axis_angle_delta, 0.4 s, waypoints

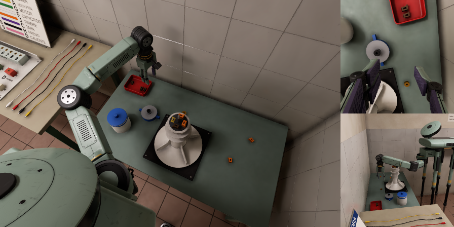R 768 144 258, 0 0 -100, 96 -28 0, 56. Base. Camera 226 -215 1029, 43 20 -88, 37 -93 -3

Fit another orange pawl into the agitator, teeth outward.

position: 0.0 0.0 0.0
base: -1.8 -7.2 -10.2
